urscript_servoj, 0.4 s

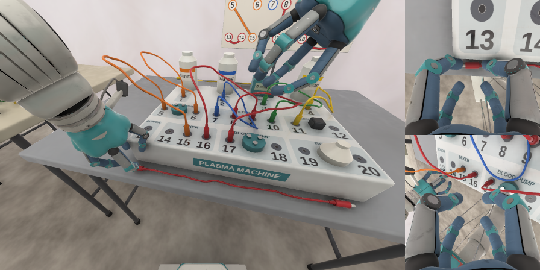R joints 110 62 -118 121 -48 23 0, 388 -104 975, 0 60 -80, -72 -55 -42, 39, tips 0 -26 123, 27 0 124, 0 26 123, -27 0 123. L joints 100 39 -126 128 -132 49 72, 355 160 820, 27 -5 -96, 55 -81 19, 39, tips 0 26 122, 26 0 123, 0 -27 123, -27 0 123. Torso joints 446. Base. Head 0 41. Camera 160 0 1047, 75 0 -66, 0 -100 0
servoj([1.9142, 1.0758, -2.0530, 2.1055, -0.8315, 0.3975, -0.0038]) # right
rq_move(175) # right
set_thumb([0.000, -0.026, 0.123]) # right
set_index([0.027, 0.000, 0.124]) # right
set_middle([0.000, 0.026, 0.123]) # right
set_ring([-0.027, 0.000, 0.123]) # right
servoj([1.7517, 0.6884, -2.1922, 2.2324, -2.3028, 0.8494, 1.2507]) # left
rq_move(176) # left
set_thumb([0.000, 0.026, 0.122]) # left
set_index([0.026, 0.000, 0.123]) # left
set_middle([0.000, -0.027, 0.123]) # left
set_ring([-0.027, 0.000, 0.123]) # left
set_torso([0.446])
set_base([0.000, 0.000, 0.0000])
set_head([0.0009, 0.7162])

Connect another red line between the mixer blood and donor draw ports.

servoj([1.9091, 1.0750, -2.0504, 2.1010, -0.8297, 0.4006, -0.0076]) # right
set_thumb([0.000, -0.027, 0.123]) # right
servoj([1.7285, 0.6744, -2.1935, 2.2051, -2.3129, 0.8495, 1.2471]) # left
rq_move(196) # left
set_thumb([0.000, 0.021, 0.121]) # left
set_index([0.018, 0.000, 0.120]) # left
set_middle([0.000, -0.018, 0.120]) # left
set_ring([-0.018, 0.000, 0.120]) # left
set_base([0.000, 0.000, 0.0001])
